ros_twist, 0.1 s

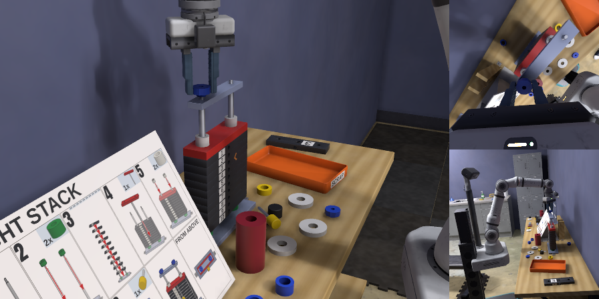R 565 -29 1140, 1 -1 -100, -88 -47 0, 32. Camera 347 801 1378, 19 -90 -39, -98 -21 0

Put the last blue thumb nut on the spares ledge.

twist: {linear: {x: -0.006, y: -0.004, z: 0.083}, angular: {x: 0.00, y: 0.01, z: -0.03}}
gripper: {position: 0.000}
